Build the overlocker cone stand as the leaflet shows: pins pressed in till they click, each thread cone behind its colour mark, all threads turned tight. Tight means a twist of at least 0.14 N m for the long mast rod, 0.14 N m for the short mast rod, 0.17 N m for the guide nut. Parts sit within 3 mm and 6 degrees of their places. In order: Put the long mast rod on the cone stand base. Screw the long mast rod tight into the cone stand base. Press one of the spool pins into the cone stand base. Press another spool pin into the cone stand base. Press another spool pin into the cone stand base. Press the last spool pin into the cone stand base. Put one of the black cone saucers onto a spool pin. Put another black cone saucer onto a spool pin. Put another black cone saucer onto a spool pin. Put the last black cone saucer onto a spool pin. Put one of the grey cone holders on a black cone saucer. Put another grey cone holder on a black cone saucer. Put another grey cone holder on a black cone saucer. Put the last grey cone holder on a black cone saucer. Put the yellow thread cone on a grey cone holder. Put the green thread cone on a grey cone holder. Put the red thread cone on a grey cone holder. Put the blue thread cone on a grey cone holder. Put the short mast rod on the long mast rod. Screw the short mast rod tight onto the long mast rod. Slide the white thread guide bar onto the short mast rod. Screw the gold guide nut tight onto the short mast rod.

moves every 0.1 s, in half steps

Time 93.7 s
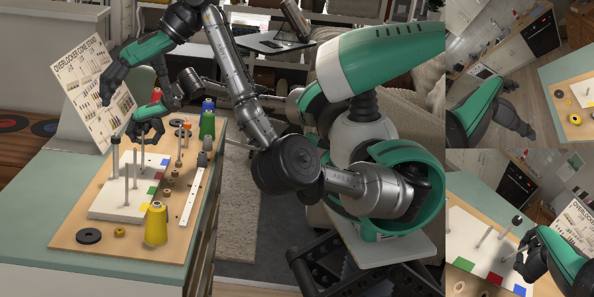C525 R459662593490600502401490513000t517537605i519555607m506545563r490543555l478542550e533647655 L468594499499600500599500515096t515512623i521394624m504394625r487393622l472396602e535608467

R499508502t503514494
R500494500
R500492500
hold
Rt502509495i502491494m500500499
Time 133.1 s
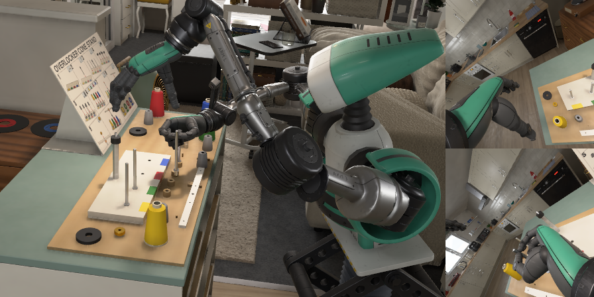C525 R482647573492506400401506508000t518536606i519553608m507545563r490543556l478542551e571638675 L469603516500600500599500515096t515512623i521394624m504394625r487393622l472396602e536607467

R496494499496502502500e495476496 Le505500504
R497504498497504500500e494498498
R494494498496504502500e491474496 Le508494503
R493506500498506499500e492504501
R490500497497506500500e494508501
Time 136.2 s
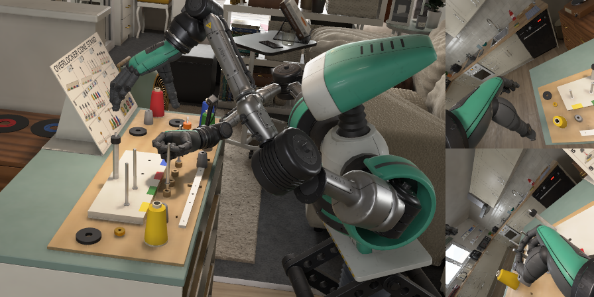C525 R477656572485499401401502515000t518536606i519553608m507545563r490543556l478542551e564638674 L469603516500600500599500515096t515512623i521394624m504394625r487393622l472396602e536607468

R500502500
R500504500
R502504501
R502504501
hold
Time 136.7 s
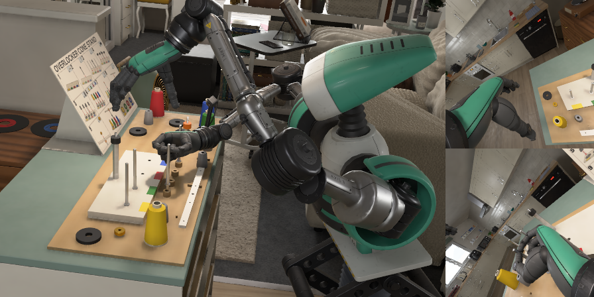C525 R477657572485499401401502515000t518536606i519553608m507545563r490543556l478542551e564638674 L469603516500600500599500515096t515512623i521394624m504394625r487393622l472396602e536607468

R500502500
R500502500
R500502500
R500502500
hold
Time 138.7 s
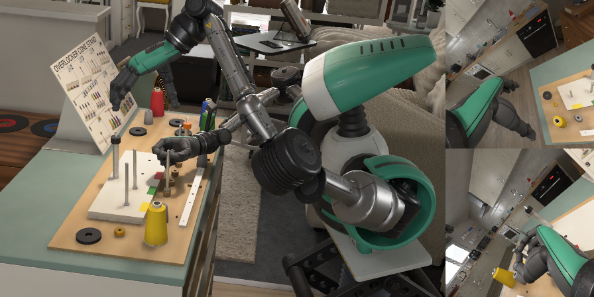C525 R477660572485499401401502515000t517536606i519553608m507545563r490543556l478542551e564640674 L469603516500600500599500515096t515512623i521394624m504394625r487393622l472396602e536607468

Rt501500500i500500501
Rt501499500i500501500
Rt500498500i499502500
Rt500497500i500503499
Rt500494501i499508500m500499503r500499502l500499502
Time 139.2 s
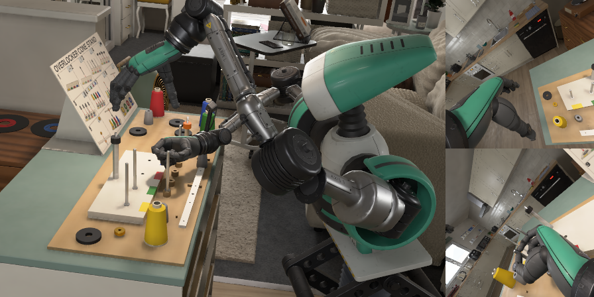C525 R477660572485499401401502515001t518534606i519556608m507545563r490543556l478542551e564640674 L469603516500600500599500515096t515512623i521394624m504394625r487393622l472396602e536607468

Rt500496500m500498507r500497504l500499503
Rt500498500i499505500m500498507r500498506l500499503
Rm500499507r500499504l501498505
Rm499500505l501499503
Rr500500502l500500503
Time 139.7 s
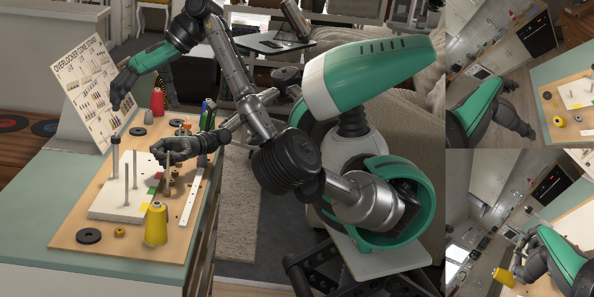C525 R477660572485499401401502515007t518530606i518563608m507543572r490540562l478540556e564640674 L469603516500600500599500515096t515512623i521394624m504394625r487393622l472396602e536607468

Rr500500502l500500502
Rm500501501r500500502
Rr500500502
Rr500500502l501500501
R500490500 L501496496
R500472500 L498492486e509490492
R500456500500498500500l500499501 L499488479e514486488
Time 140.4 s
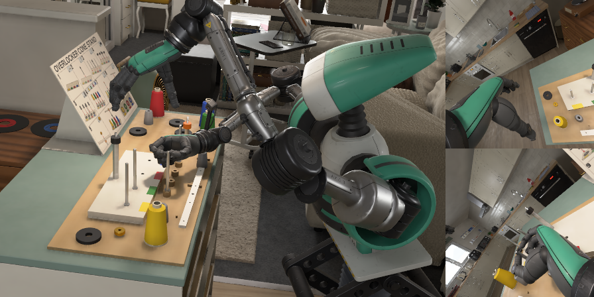C525 R477658572485499401401502515008t518530606i518563608m506544574r490540566l479540559e564639674 L469602515500600500599500515096t515512623i521394624m504394625r487393622l472396602e537606468

R501448498500494500500 L499486474e514486488
R500454500506492499500 L498490476e510492490
R498460499516490499500 L497486478
R500472500527492498500 L497488478
R502480501532494497500 L498488476
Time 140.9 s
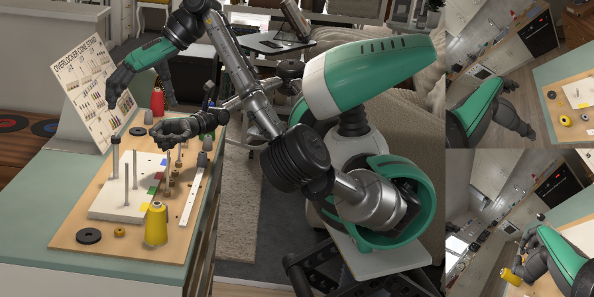C525 R477648572491510401400502509008t518530606i518563608m506544574r490540566l478539560e566633674 L469599509500600500599500515096t515512623i521394624m504394625r487393622l472396602e539604465

R502486501537494498500e503500500 L498488476
R500492500538496499500e494518501 L498486476
R500494500537496501500 L497488478
R500492500537496501500 L499484479
R502496501539496502500 L500490477
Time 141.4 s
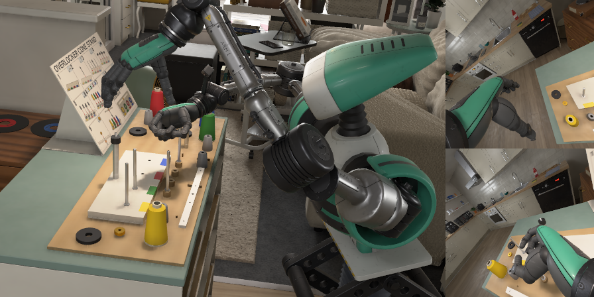C525 R477647572495542409400501506008t518530606i518563608m506544574r490540566l478539560e564637674 L468596503500600501599500515096t515512623i521394624m504394625r487393622l472396602e541603464

R499496502538498503500 L498488476
R500496500538498503500 L497490480
R501498498539498502500
R501498498539498502500
R501498498539498502500
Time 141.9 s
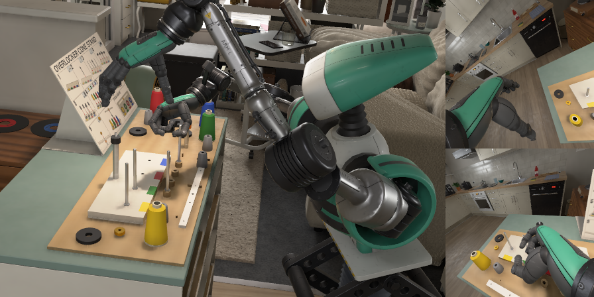C525 R477647574495570428400497504008t518530606i518563608m506544574r490540566l478539560e550653669 L468594499500600500599500515096t515512623i521394624m504394625r487393622l472396602e541602464

R501500498539498502500
R502500497539496502500
R500500497539496502500
R500500497538498503500
R501500498538498503500
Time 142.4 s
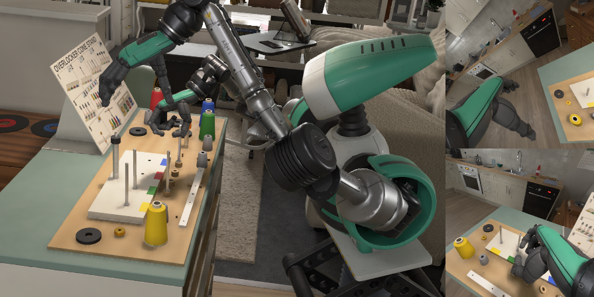C525 R477648574495590456400495501008t518530606i518563608m506544574r490540566l478539560e536654659 L468594499500600500599500515096t515512623i521394624m504394625r487393622l472396602e541603464

R501500498538498503500
R501500498530498503500
hold
R500500500506500499500
R502500501
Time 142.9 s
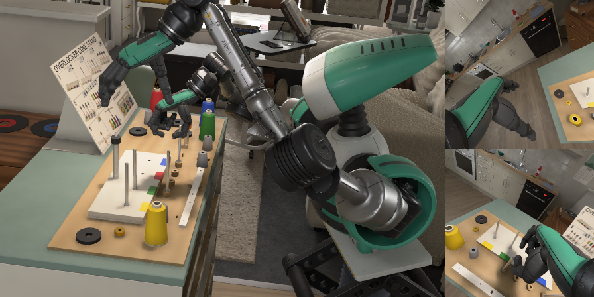C525 R477648575494597475400493498008t518530606i518563608m506544574r490540566l478539560e529652654 L468594499500600500599500515096t515512623i521394624m504394625r487393622l472396602e541603464

R501500498500500500500
R501506498507500500500i500501500
R501518496520500500500
R500528493530498500500
R500532493534498501500
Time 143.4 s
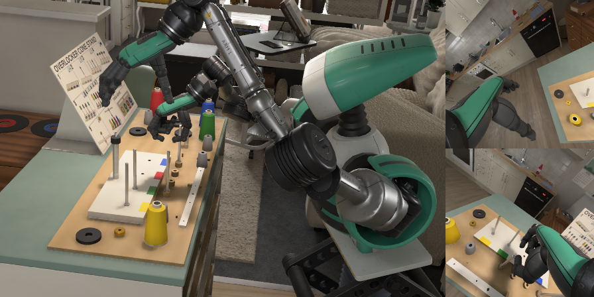C525 R477652574494599487400494497008t518530606i518564608m506544574r490540566l478539560e526651651 L468594499500600500599500515096t515512623i521394624m504394625r487393622l472396602e541603464

R501524496529500502500
R501512498
hold
hold
hold
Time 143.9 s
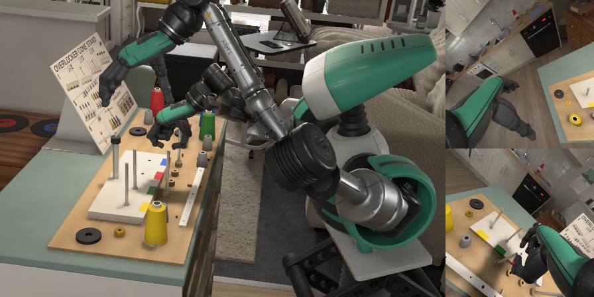C525 R477655574493600500400493497008t518530606i518564608m506544574r490540566l478539560e523651648 L468594499500600500599500515096t515512623i521394624m504394625r487393622l472396602e541603464

R501514498
R501528498
R501534498
R502528501
R502516501
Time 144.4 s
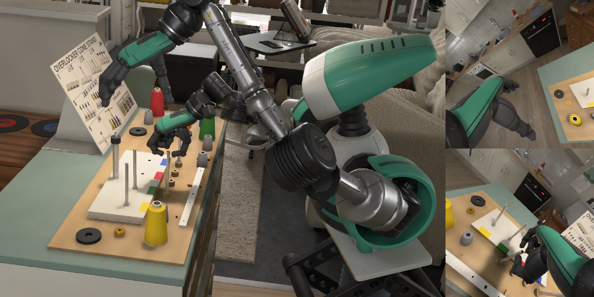C525 R477661574493600500400493496008t518530606i518564608m506544574r490540566l478539560e525653649 L468594499500600500599500515096t515512623i521394624m504394625r487393622l472396602e541603464

hold
hold
hold
Rt499505500i500495500
hold
Rt500504500
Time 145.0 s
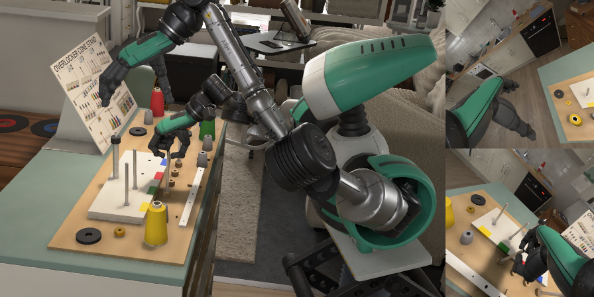C525 R477662574493600500400493497002t517535606i518560608m506544574r490540566l478539560e525654649 L468594499500600500599500515096t515512623i521394624m504394625r487393622l472396602e541603464

Ri500495500
Rt500501500i500495500
Rt500501500i501495500
R500500500t500502500i501495500
Rt501503497i501495497m500500499r500500499l501500499
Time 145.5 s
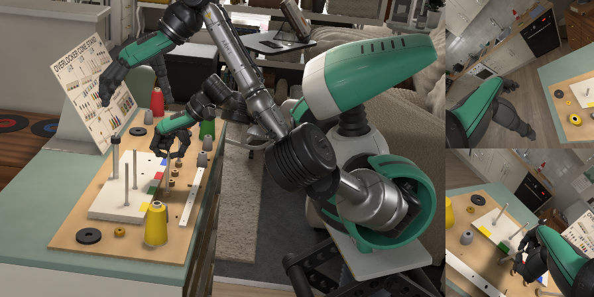C525 R477662574493600500400493497000t518536607i519555609m506544574r490540566l478539560e525654649 L468594499500600500599500515096t515512623i521394624m504394625r487393622l472396602e541603464

Rt501509494i502491493m500500497r500500497l501500497
Rt502514491i503487490
R500482500i502488492m500500497r500500497l501500497
R502454501t502515492i502486492m500500497r500500497l501500497e489476494
R489442514499504502500t501513493i502488493m500500497e495458504
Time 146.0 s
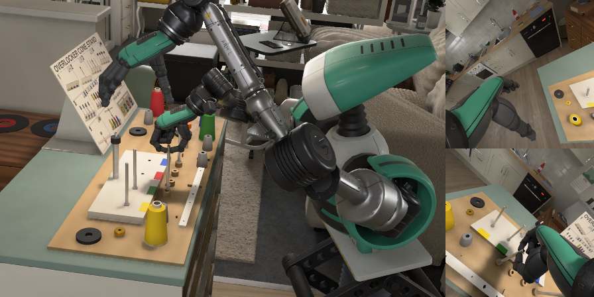C525 R477656574493600500400493497000t518536606i519554608m506544569r490540561l479539555e524652649 L468594499500600500599500515096t515512623i521394624m504394625r487393622l472396602e541603464

R464456538499510502500t501509496i502492496m500500497r500500497l500500498e508464516
R441478561499516502500t501507497i501494496m500500497r500500497l500500498e516482522
R431494571498518503500m500500497l500501498
R436506567499518504500t501508496i499492495m500500497r500501498l500501498
R449512554499514504500t502510495i501491494m500500497
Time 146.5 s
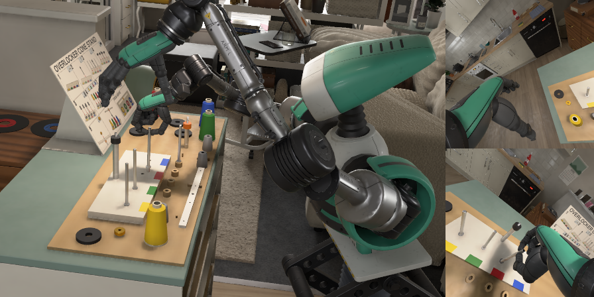C525 R462653590491600499401491511000t518536606i519554608m506544565r490540558l479540552e527647653 L467594499500600500599500515096t515512623i521394624m504394625r487393622l472396602e541603464

R469514531500508503500t502511494i502489493m500501498r500501498l500501499
R486506515t502512493r499501499
Rt502513493i501488492m500501499l500501499
Rr500501499l500501499
R501500498500502500500t502513492r500502499
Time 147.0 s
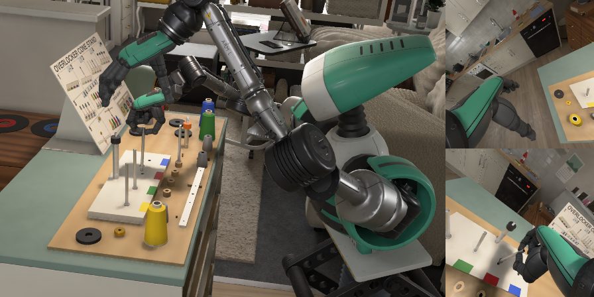C525 R459654593490600500401490513000t518537606i519554608m506545563r490542556l478541551e529648655 L468594499500600500599500515096t515512623i521394624m504394625r487393622l472396602e541603464

Rt502511494i503489493
Rt501507497i501493496
R500500500501500498500t501506497
R498504499505500496500
R498506499506500495500
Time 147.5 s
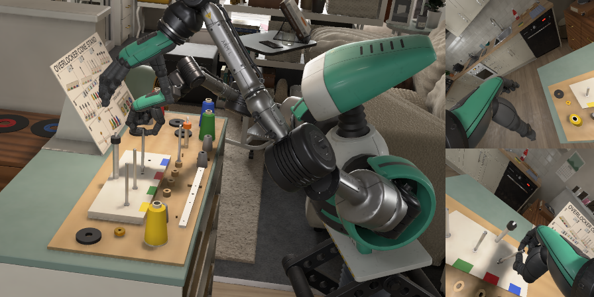C525 R459655593492600502401492514000t518536606i519554608m506545563r490543556l478542551e528648654 L468594499500600500599500515096t515512623i521394624m504394625r487393622l472396602e541603464

hold
Rt501507496i502493495
hold
Rt501508496i502492495
hold
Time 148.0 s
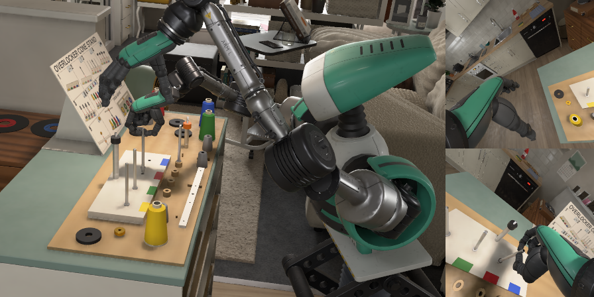C525 R459655593493600503401493514000t518536606i520554608m506545563r490543556l478542551e527648653 L468594499500600500599500515096t515512623i521394624m504394625r487393622l472396602e541603464

hold
Rt501509495i500491494
R502498501503500500500t502510495i501490494
hold
hold
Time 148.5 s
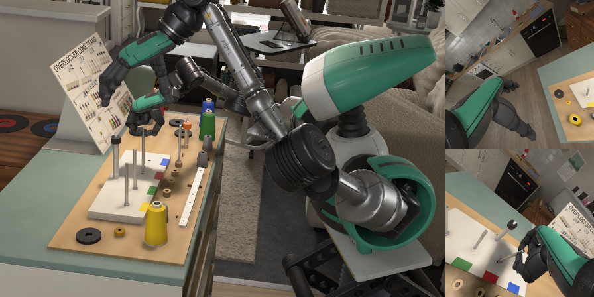C525 R459655593493600504401493514000t518536606i519554608m506545562r490543556l478542551e527648653 L468594499500600500599500515096t515512623i521394624m504394625r487393622l472396602e541603464

hold
R500502500
R500506500
R500512500
R502516501
R502518501
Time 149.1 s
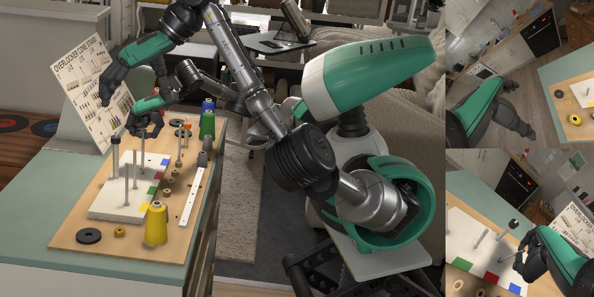C525 R459658593493600504401493514000t518536606i519554608m506545562r490543556l478542551e527649653 L468594499500600500599500515096t515512623i521394624m504394625r487393622l472396602e541603464

R502520501
R500524500500500500500t501512494i502489493
R500526500t502513493i503487492
R500532500t502515492i503486491
R500534500i502485491
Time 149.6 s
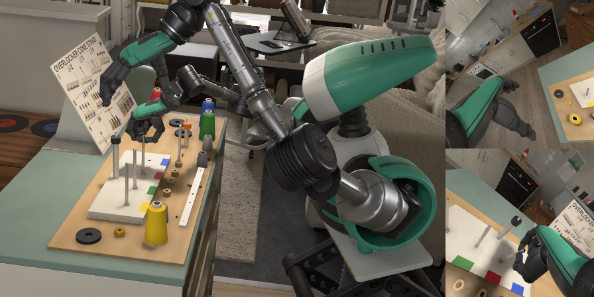C525 R459661593492600504401492514000t518536605i519554608m506545562r490543556l478542551e529650654 L468594499499600500599500515096t515512623i521394624m504394625r487393622l472396602e541603464

R500526500
R500522500t501515492
R499510502
R497500500
R497498500
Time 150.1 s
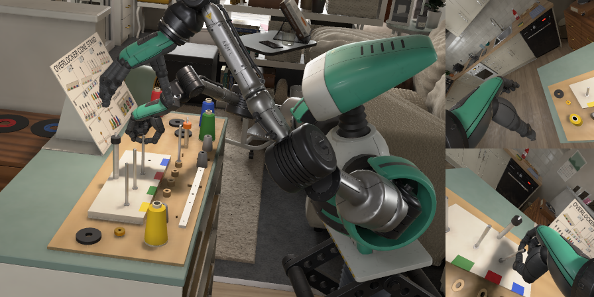C525 R459661593493600504401492514000t518536606i519554608m506545562r490543556l478542551e528650654 L468594499500600500599500515096t515512623i521394624m504394625r487393622l472396602e541603464

R500498500
hold
Rt501512494i502489493
Rt500507497i501493496
Rt500502499i500497499
Rt500499500i500501500
Rt500499500
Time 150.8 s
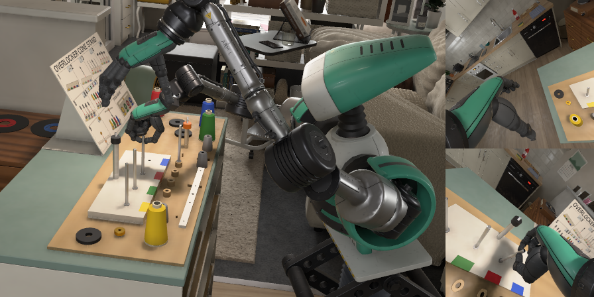C525 R459661593493600504401492514000t518535606i519555608m506545562r490543556l478542551e528650654 L468594499500600500599500515096t515512623i521394624m504394625r487393622l472396602e541603464

Rt500498500i500502500
Rt500497500i500502500
Rt500494500i499508500m500499502r500499501l500499501
Rm500499506r500499502
Rt500499500r500498506l500499504
Rm500500506r500499504
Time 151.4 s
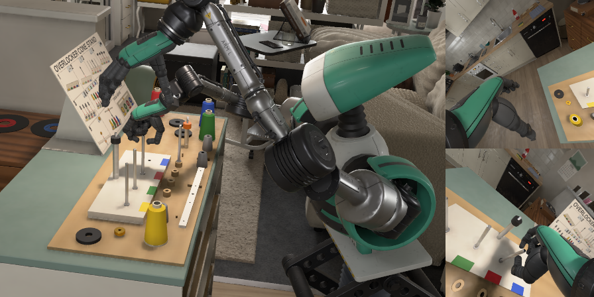C525 R459661593493600504401492514009t518529606i518563608m506544567r490542558l478540552e528650654 L468594499500600500599500515096t515512623i521394624m504394625r487393622l472396602e541603464

Ri500500499m500500506r500499507l501499506
Rl501500503
Rm500500503r500499503l500500503
Rr500500502l500500502
Rm500500501
R500496500
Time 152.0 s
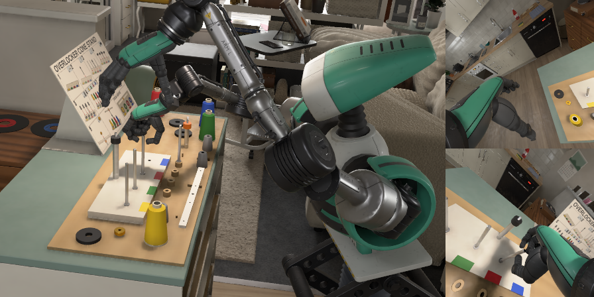C525 R459661593493600504401492514007t518531606i518563607m506544574r490540566l478540559e528650654 L468594499500600500599500515096t515512623i521394624m504394625r487393622l472396602e541603464

R500478500t500499500l501499501
R503460502
R518458519500506500500e507478508
R537466538500512500500
R556480558497518500500
